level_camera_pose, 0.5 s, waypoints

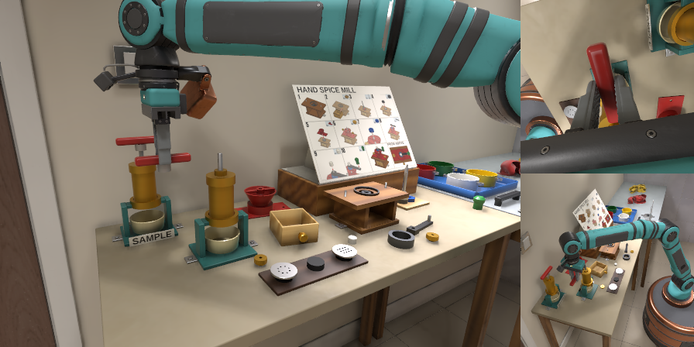R -178 123 551, 0 100 0, -47 0 88, 19. Camera 344, 0 27 96, 100 -1 0
R455531388500600500453500588019

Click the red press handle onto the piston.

R476517397500600500454500589000
